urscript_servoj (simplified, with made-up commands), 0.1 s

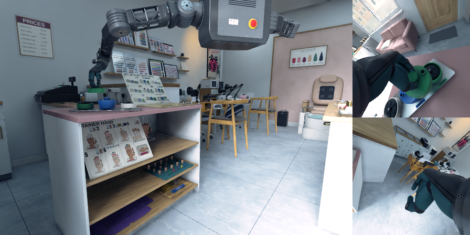R joints 98 70 -75 110 76 -82 40, 544 -333 1260, 1 0 -100, 100 -1 1, 11, tips 17 29 107, 17 65 108, 7 44 74, -10 40 66. L joints -20 78 8 79 60 -107 144, 281 722 947, 0 -1 -100, 92 -39 0, 29, tips 16 -23 125, 24 -67 126, 7 -67 125, -11 -44 55. Torso joints 427. Base. Camera -900 531 916, 96 -25 -15, -25 -97 0
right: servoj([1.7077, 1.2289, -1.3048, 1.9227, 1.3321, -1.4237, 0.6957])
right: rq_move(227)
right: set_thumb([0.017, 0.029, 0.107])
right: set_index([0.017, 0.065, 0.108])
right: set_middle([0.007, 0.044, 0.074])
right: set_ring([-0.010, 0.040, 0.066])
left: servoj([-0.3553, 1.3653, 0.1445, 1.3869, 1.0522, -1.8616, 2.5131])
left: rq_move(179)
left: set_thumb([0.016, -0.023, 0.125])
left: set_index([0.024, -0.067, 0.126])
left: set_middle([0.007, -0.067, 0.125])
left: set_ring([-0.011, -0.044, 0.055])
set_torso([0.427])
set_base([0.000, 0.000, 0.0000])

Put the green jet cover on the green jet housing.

right: rq_move(226)
right: set_thumb([0.017, 0.028, 0.107])
right: set_index([0.018, 0.065, 0.108])
right: set_middle([0.007, 0.044, 0.073])
right: set_ring([-0.010, 0.040, 0.065])
left: servoj([-0.3293, 1.3511, 0.1390, 1.2555, 1.0531, -1.8487, 2.4904])
left: rq_move(218)
left: set_thumb([0.019, -0.059, 0.111])
left: set_index([0.021, -0.046, 0.119])
left: set_middle([0.006, -0.051, 0.118])
set_base([0.000, 0.000, -0.0001])
